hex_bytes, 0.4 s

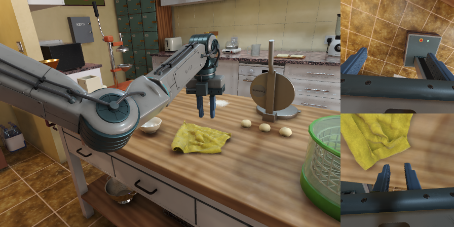R 101 279 651, 6 100 2, 91 -4 -41, 26. L -902 91 966, 0 100 0, 92 0 -38, 110. Camera 427, -2 38 92, 100 6 0

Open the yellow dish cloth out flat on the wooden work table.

859976A8C84D797CACC2A804804800800800800000
